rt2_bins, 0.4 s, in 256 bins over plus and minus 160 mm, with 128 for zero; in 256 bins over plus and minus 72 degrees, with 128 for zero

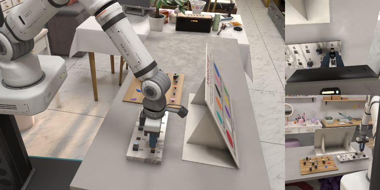R 596 -221 74, 0 0 -100, -7 -100 0, 18. Base. Camera 606 -848 699, -6 82 -57, 100 9 1

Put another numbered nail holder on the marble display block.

0 128 128 125 128 128 127 225 128 128 128
